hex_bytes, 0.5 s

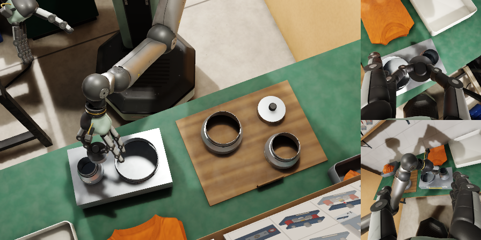R -381 1145 628, 55 50 -67, -83 37 -41, 126, tips 0 -75 145, 23 74 147, 0 74 147, -23 74 147. L -274 1387 391, -12 84 -53, -98 -1 22, 20, tips 0 19 144, 23 -88 141, 0 -19 146, -23 -80 145. Base. Camera 1642, -1 94 33, 100 1 0

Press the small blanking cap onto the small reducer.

8008008008008008000008008008008008008008008008008008008008B58C7898800800800F57800800800800800800800800800800800800800800800
